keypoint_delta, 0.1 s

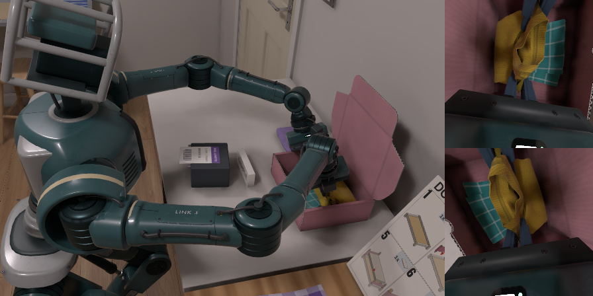R 306 770 816, 29 91 31, 94 -33 10, 6. L 294 773 916, 33 88 -35, -94 32 -10, 9. Base. Camera 830, 2 61 79, 100 -3 0

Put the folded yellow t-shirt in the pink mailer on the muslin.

R502504500497500500489504499 L503503499495501500487506499 B500500500
